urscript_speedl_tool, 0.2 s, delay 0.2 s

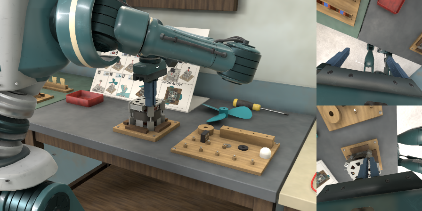R -19 327 1010, 1 100 0, -53 0 -85, 8. L -416 190 1143, 0 100 0, 94 0 -35, 110. Base. Camera 435, 0 32 95, 100 -1 0

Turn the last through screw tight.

speedl(in_tool([0.000, 0.002, 0.001, 0.01, 0.00, -2.03]), a=5) # right
rq_move(203) # right
speedl(in_tool([0.000, 0.000, 0.000, 0.00, 0.00, 0.00]), a=5) # left
rq_move(0) # left
set_base([0.000, 0.000, 0.00])
